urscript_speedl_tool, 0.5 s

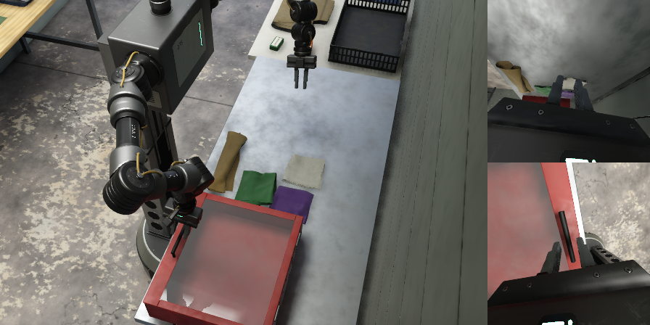R -238 1373 856, -21 97 -12, -94 -17 30, 31. L 194 1375 1536, -3 86 -51, 96 -12 -26, 22. Base. Camera 1545, -2 77 64, 100 3 0

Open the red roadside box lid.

speedl(in_tool([0.002, -0.004, 0.066, 0.00, 0.00, 0.00]), a=5) # right
rq_move(190) # right
speedl(in_tool([0.000, 0.000, 0.000, 0.00, 0.00, 0.00]), a=5) # left
rq_move(204) # left
set_base([0.000, 0.000, 0.000])
